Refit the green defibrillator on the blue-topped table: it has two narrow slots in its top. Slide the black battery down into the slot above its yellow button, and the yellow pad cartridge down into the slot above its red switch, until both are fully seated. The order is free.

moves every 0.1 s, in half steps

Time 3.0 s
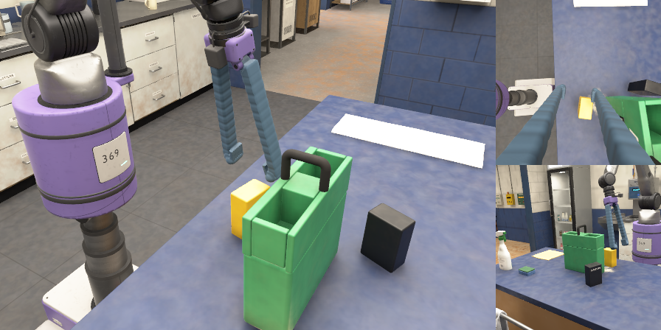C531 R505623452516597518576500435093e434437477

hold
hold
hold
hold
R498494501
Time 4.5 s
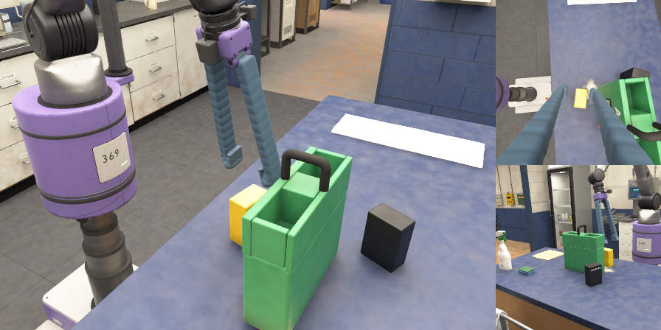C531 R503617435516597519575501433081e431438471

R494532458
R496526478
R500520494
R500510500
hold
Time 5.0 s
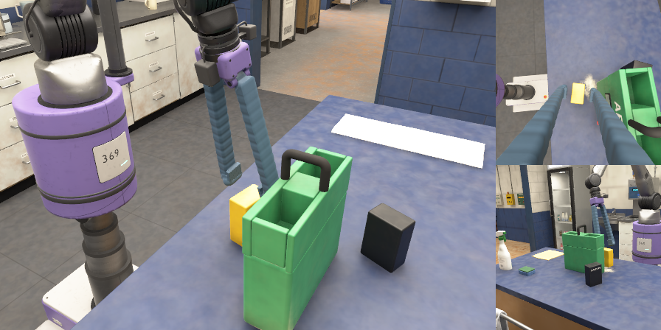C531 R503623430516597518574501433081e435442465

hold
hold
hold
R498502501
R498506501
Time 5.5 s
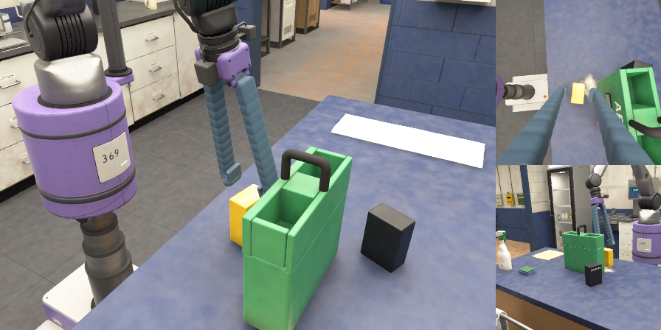C531 R503624431516597518574500433081e435442465

R498508501
R500506500
R499506502
R499508502
R498508501
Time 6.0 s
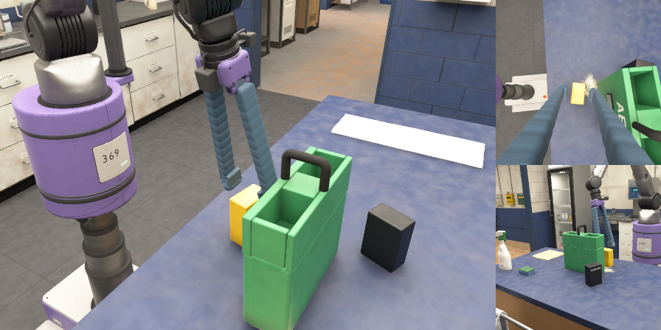C531 R503627431516597518574500433081e436443464

R498508501
R498508501
R498506501
R498508501
R498508501
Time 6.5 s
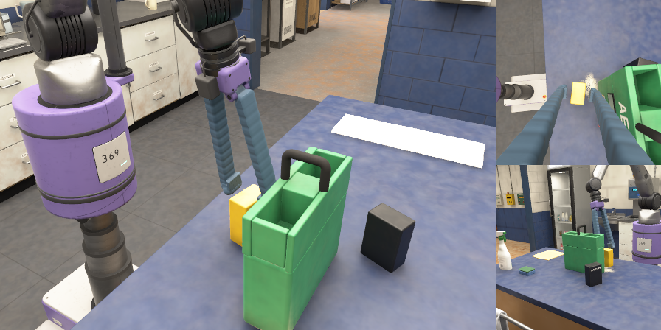C531 R503629430516597518574500433081e437445462

R499508502
R499508502499500498488
R499508502
R500506500
R499506498
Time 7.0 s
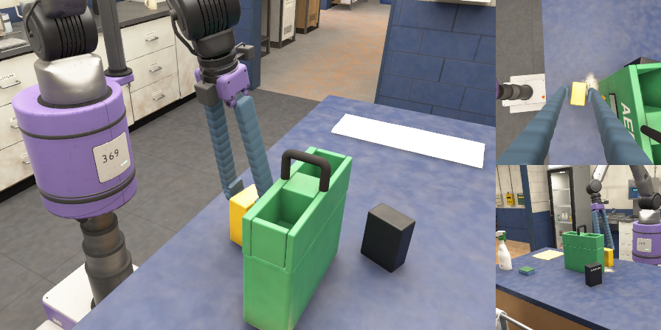C531 R503632431516597518574500433069e438446461

R500506500
R498504501
hold
hold
hold
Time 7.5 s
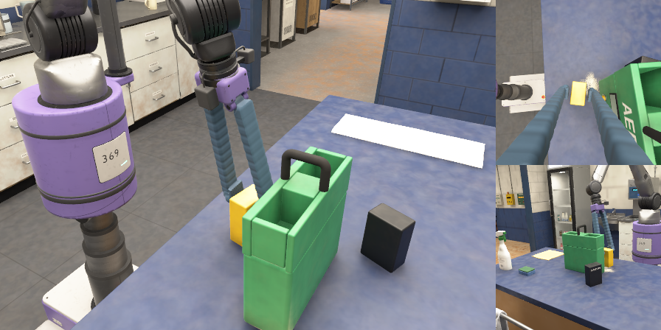C531 R503633431516597518574500433069e439446460

R499496502500500500460
R498496501500500500460
R498496501500500500460
R498498501500500500460
R500496500500500500490
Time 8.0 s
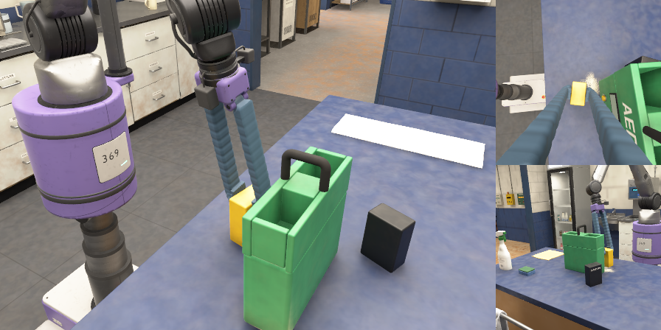C531 R503633431516597518574500433049e439446460

R500496500500500500490
R498488501500500500490
R498470501
R491446496
R481426491500498500500
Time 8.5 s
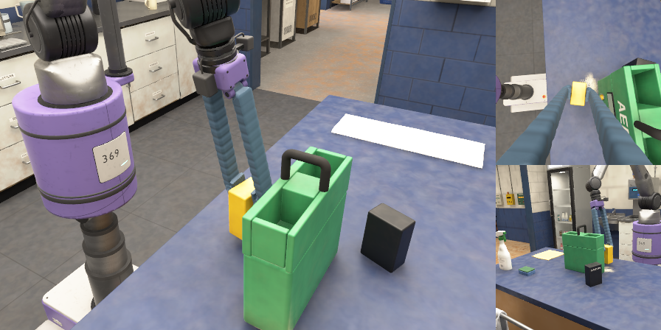C531 R502626430516597518574500433049e436444463

R465416481502496499500
R452414470502496501500
R444416462501494502500
R439422459
R438424457499494502500
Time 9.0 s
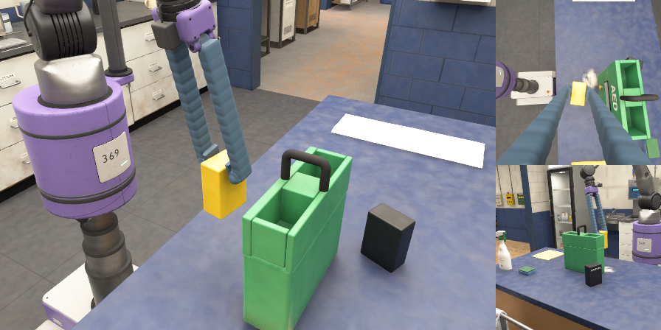C531 R489604421516597519577499436049e421436468

R434424452501494502500
R440426448501494502500
R443428445501494502500
R452426441499494502500
R466424437499494502500
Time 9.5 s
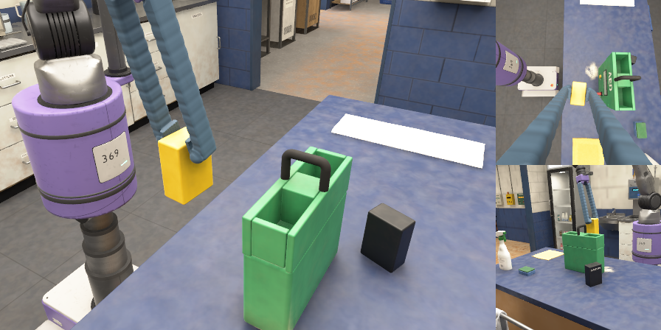C531 R474584406515597520580500441049e411433469

R490424434499492502500
R518428432
R549442438500494500500
R575452450499494498500
R592468459499494498500
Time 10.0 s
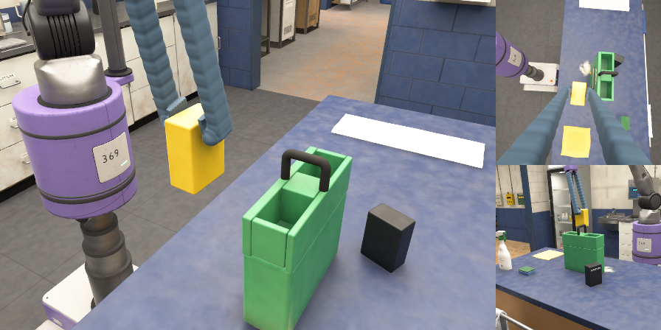C531 R485568389512597521584501446049e417439459

R601476467
R600486472499496496500
R597492475499496496500
R587496477499498496500
R571502478499498496500
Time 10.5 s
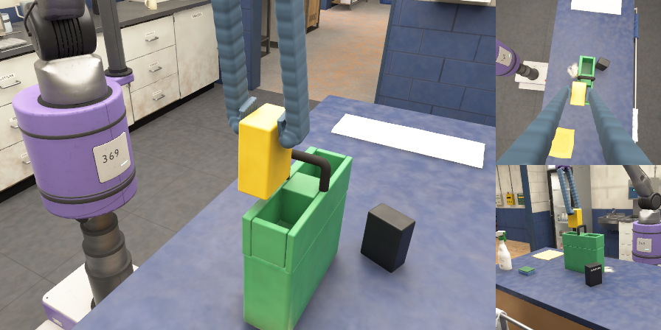C531 R511566382510597521586502449049e434452447

R547504483
R527504484
R512502490
R503500497
R498496501499500498500
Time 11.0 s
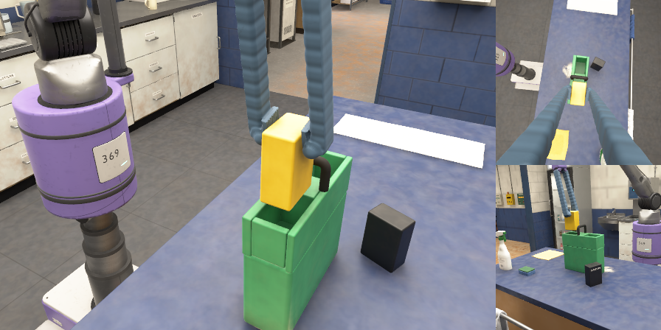C531 R516568379512597521586500449049e439457443

hold
hold
hold
R498502501
R496508501
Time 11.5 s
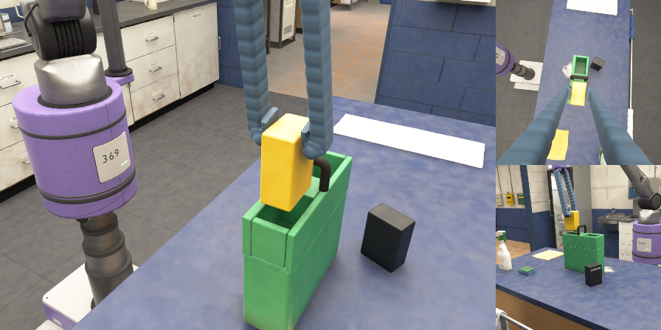C531 R516568379512597521586500449049e438457443

R496514501
R496516501
R496516501
R498516501
R497518503
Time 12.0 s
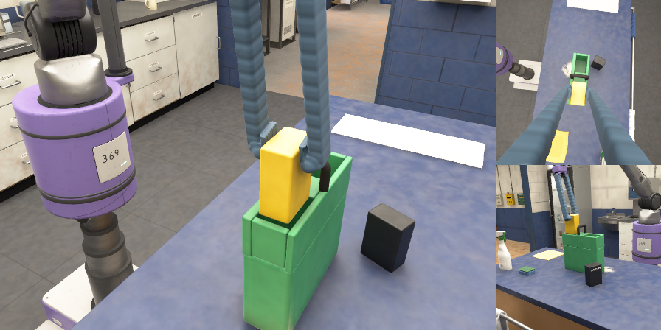C531 R516574379512597521586500449049e439457443

R497520503
R498520501
R498522501
R498526501
R498526501
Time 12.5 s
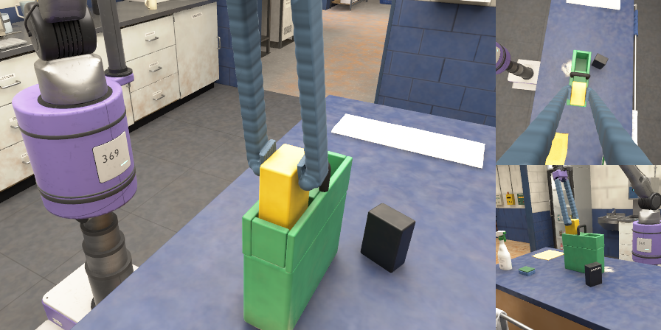C531 R516581379512597521586500449049e439458442

R498524501
R499526502
R499524502
R496522501
R496516501
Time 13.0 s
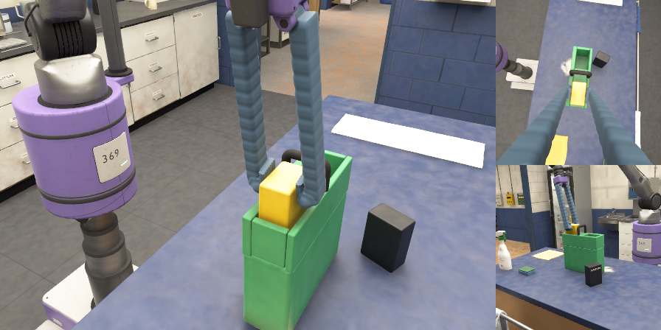C531 R516589379512597521586500449049e440459441

R498512501
R498506501
R498502501
R498498501
R499498502
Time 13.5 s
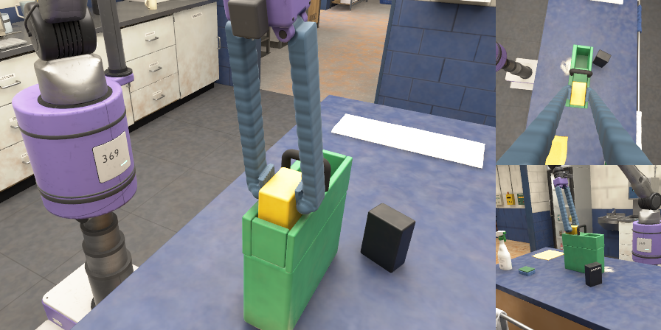C531 R516591379512597521586500449049e440460440

hold
hold
R498498501500500500525
hold
hold
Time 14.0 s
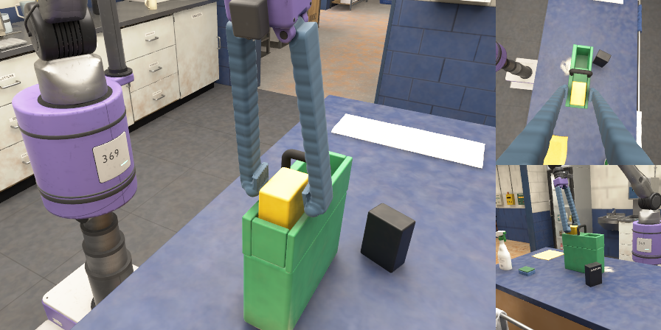C531 R516591379512597521586500449074e440460440

hold
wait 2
R498478499
R498456499500500500519
R506430498500494500500
R519416503498484501500
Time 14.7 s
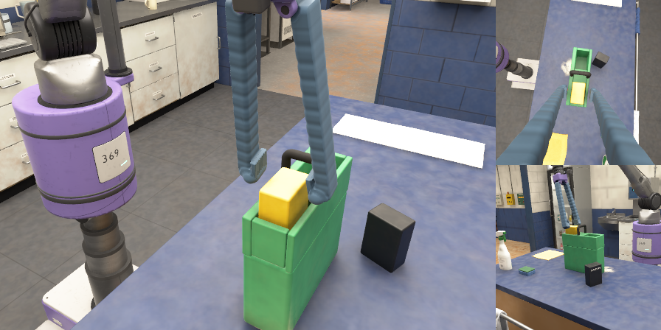C531 R516583378512597521587500451091e440459441

R543418519498476501500
R565428538500468500500
R576452547500464500500
R579472552500462500500
R580488554499462498500
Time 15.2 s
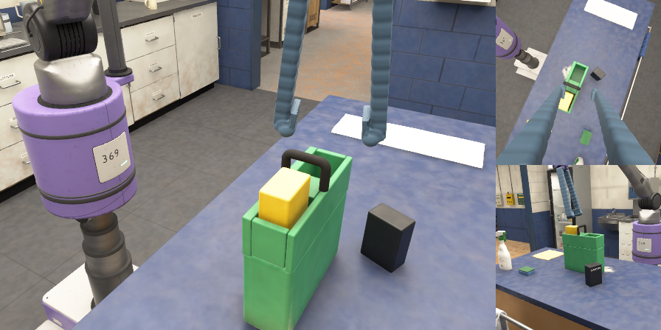C531 R533567387505598521598500478093e453466443

R577500553499462498500
R574512548499464498500
R573522546499464498500
R571530544499462498500
R566538542499462498500
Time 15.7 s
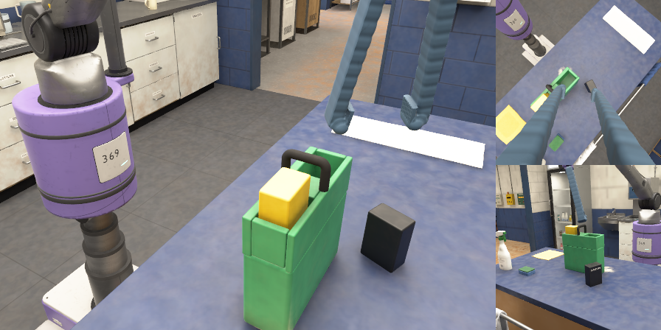C531 R553571400498598520599500513093e472480446

R561548539499464498500
R557558534498464499500
R550568531498464499500
R546580529499464498500
R536590523499464498500
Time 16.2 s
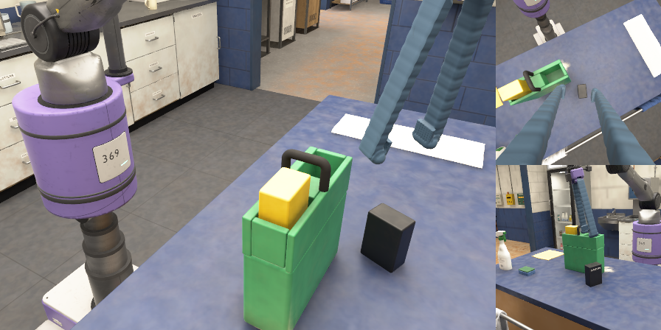C531 R569589409491598517588500547093e488498450

R526596518498468499500
R515600517497476497500
R510596512499484496500
R504582505
R502564501
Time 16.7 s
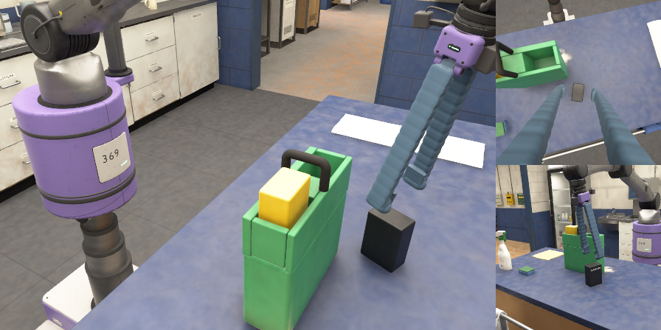C531 R573616413488598514577500563093e493503453

R499542502
R498522501498500499500
R498508501
hold
hold
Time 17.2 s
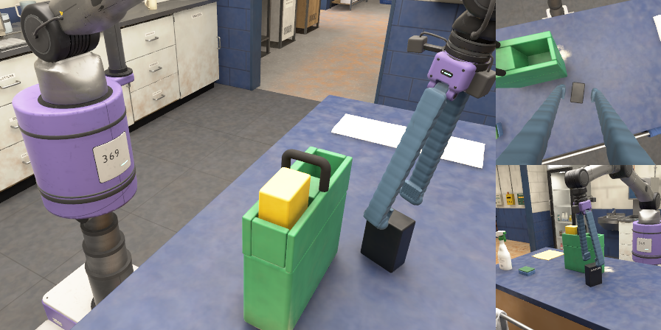C531 R573623413489598513577500563093e493503453

hold
hold
hold
R498498501
R498502501
R498506501
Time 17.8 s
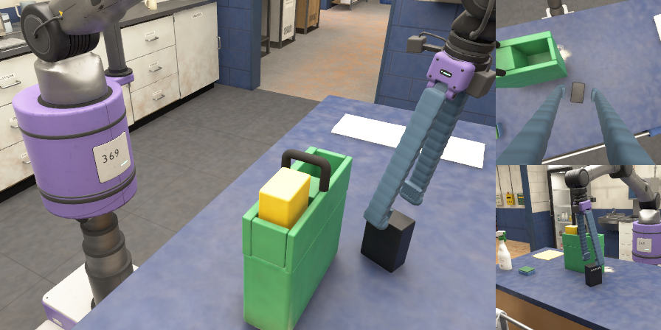C531 R573624413489598513577500563093e493503453

R498508501
R498506501
R498506501
R498506501
R498506501
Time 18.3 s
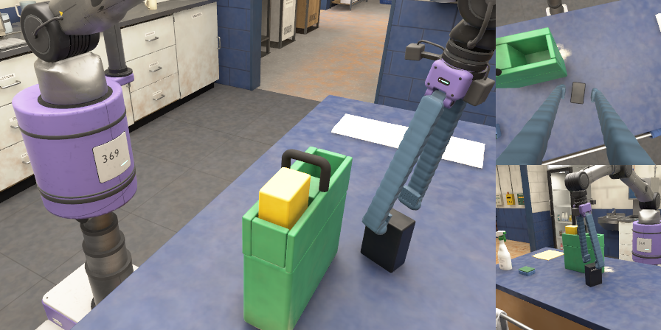C531 R573627413489598513577500563093e493504453

R498506501
R496506501
R496506501
R498506501
R498506501
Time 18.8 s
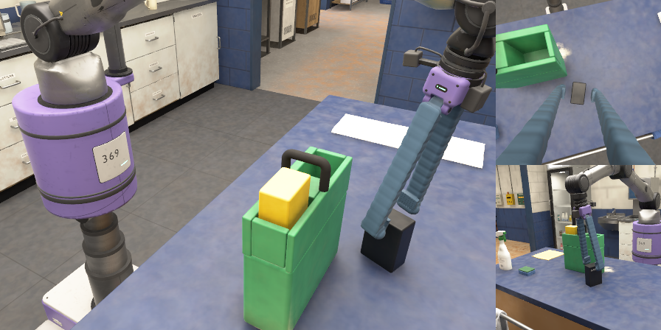C531 R573629412489598513577500563093e493505452

R499506502
R499506502500500500483
R498506501
R500508500
R498508501
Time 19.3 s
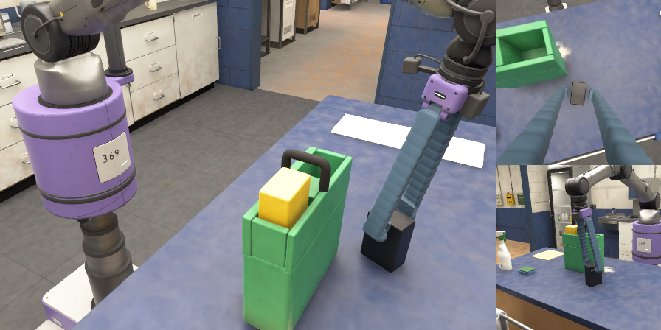C531 R573632413488598514577500563076e494506452

R498504501
hold
hold
hold
R499496502500500500460
R498496501500500500460
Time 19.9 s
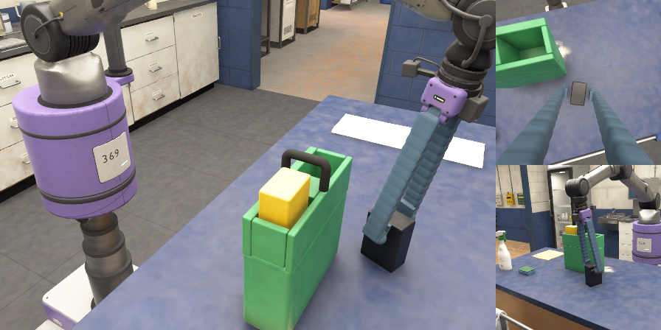C531 R573633413489598514577500563074e494506452

R498496501500500500460
R498496501499500498460
R499494502499500498490
R499480502500502500490
R498460501500504500490
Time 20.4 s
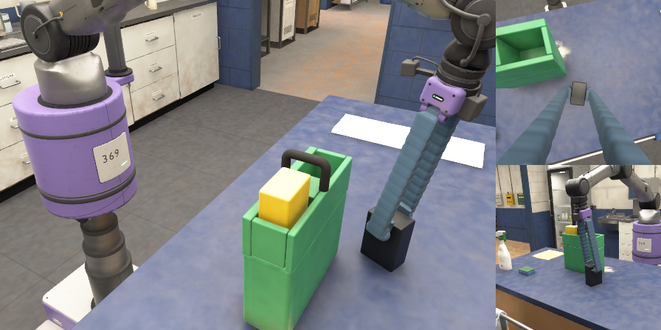C531 R573632413489598514578500563049e493505452

R497432497500512500500
R496408495500522500500
R493400491502528499500
R490402488502532499500
R489402484500534500500
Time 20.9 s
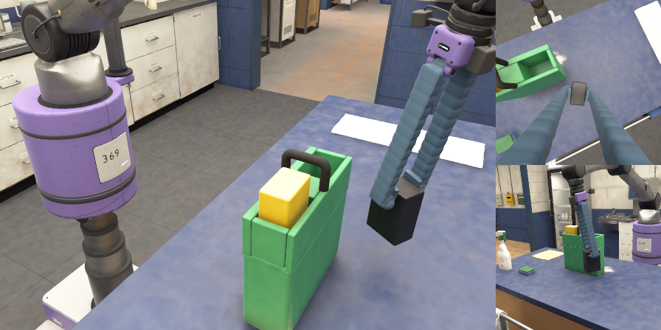C531 R572611410492598516589500545049e489498451

R487410485500536500500
R487416483500536500500
R482418482501534502500
R481420483501534502500
R479422485500536500500
